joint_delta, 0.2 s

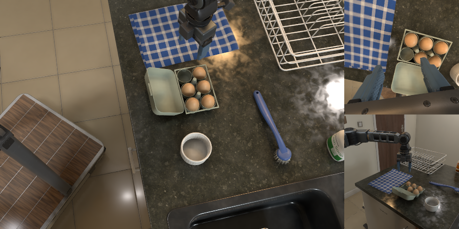R joints 26 98 92 81 82 89 -89, 578 -566 168, 0 0 -100, -32 -95 0, 70. Torso joints 361. Camera 54 -772 995, 35 16 -92, 54 -84 6

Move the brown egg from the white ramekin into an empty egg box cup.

done
